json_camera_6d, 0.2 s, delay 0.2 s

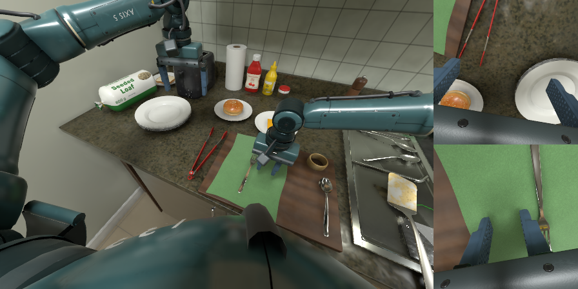R 160 77 497, 0 68 74, -89 -33 30, 36. L -96 -173 479, 0 68 73, -98 -16 15, 110. Base. Camera 491, 0 -68 -73
{"right": {"position": [0.160, 0.077, 0.497], "rotation": [-0.447, 0.658, -0.607, -0.895, -0.328, 0.303], "gripper": 0.036}, "left": {"position": [-0.096, -0.173, 0.479], "rotation": [-0.221, 0.715, -0.663, -0.975, -0.161, 0.151], "gripper": 0.110}, "base": [0.000, 0.000, 0.000]}

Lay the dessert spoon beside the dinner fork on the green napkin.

{"right": {"position": [0.266, 0.118, 0.456], "rotation": [-0.424, 0.662, -0.619, -0.906, -0.309, 0.289], "gripper": 0.036}, "left": {"position": [-0.096, -0.173, 0.479], "rotation": [-0.221, 0.716, -0.663, -0.975, -0.162, 0.150], "gripper": 0.110}, "base": [0.000, 0.000, 0.000]}
